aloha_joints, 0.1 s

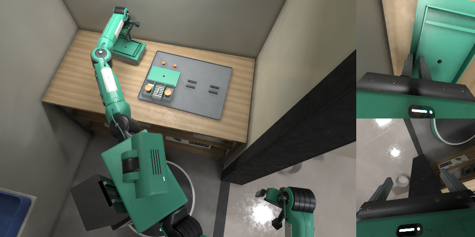R joints 139 66 -115 120 -64 98 -161, 434 -334 1092, 0 0 -100, -53 85 0, 110. L joints 107 83 -120 37 -78 84 -101, 371 929 878, 1 -1 -100, -80 -60 0, 13. Torso joints 550. Base. Camera 111 -166 2014, 19 34 -92, 85 -52 -1
[1.873, 1.453, -2.088, 0.642, -1.362, 1.473, -1.759, 0.12, 2.423, 1.160, -2.011, 2.101, -1.115, 1.718, -2.803, 1.00, 0.550, 0.000, 0.000, 0.000]

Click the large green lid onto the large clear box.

[1.902, 1.470, -2.078, 0.667, -1.396, 1.490, -1.747, 0.12, 2.424, 1.161, -2.010, 2.103, -1.115, 1.719, -2.802, 1.00, 0.550, 0.000, 0.000, 0.000]
